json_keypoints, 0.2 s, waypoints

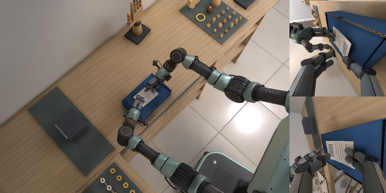R 685 -105 102, 25 69 -68, -21 -64 -73, 35, tips 0 -27 145, 12 26 147, -12 26 147. L 698 -12 115, 29 -85 -43, 17 49 -85, 20, tips 0 20 146, 12 -18 147, -12 -18 146. Base. Camera 395 375 1402, 21 -31 -93, -84 -54 -1
{"right": {"points": [655.4, -187.9, 183.7, 691.0, -87.2, 122.6, 679.1, -122.8, 81.9], "thumb": [0.0, -26.6, 145.0], "index": [11.5, 25.6, 146.6], "middle": [-11.5, 26.2, 146.6]}, "left": {"points": [662.4, 90.4, 167.3, 701.0, -1.9, 98.1, 694.0, -21.9, 132.7], "thumb": [0.0, 19.7, 145.8], "index": [11.5, -18.0, 146.6], "middle": [-11.5, -17.8, 146.4]}, "base": [0.0, 0.0, 0.000]}

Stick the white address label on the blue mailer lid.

{"right": {"points": [654.8, -188.2, 172.4, 690.7, -83.7, 115.8, 676.7, -124.4, 68.1], "thumb": [0.0, -27.7, 144.8], "index": [11.5, 35.8, 147.6], "middle": [-11.5, 32.7, 147.8]}, "left": {"points": [666.0, 105.8, 168.1, 705.4, 14.1, 98.4, 699.7, -6.0, 133.8], "thumb": [0.0, 19.5, 145.9], "index": [11.5, -19.0, 146.6], "middle": [-11.5, -17.9, 146.4]}}
